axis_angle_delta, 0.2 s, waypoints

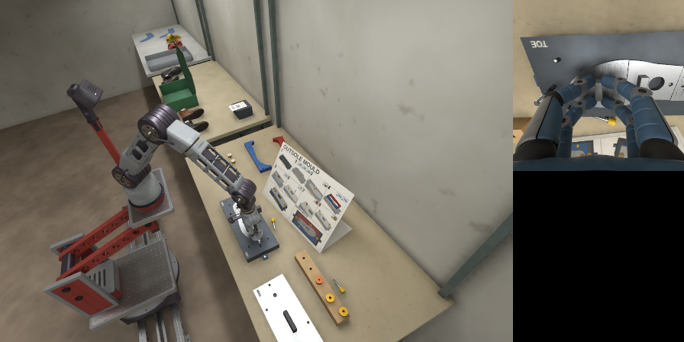R 688 -424 53, 1 -1 -100, 0 100 -1, 6, tips 19 -11 146, 18 11 146, -18 11 146, -18 -11 146. Base. Camera 529 -1063 1035, 23 68 -69, 90 -42 -11

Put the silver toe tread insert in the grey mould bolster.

position: 0.0 0.0 -0.1; rotation: -0.75 -0.65 -0.13 0.1; gripper: 0.0; thumb: 0.0 1.6 -0.8; index: 0.0 -2.2 -1.2; middle: 0.0 -2.2 -1.2; ring: 0.0 2.2 -1.2
base: 0.0 0.0 0.0
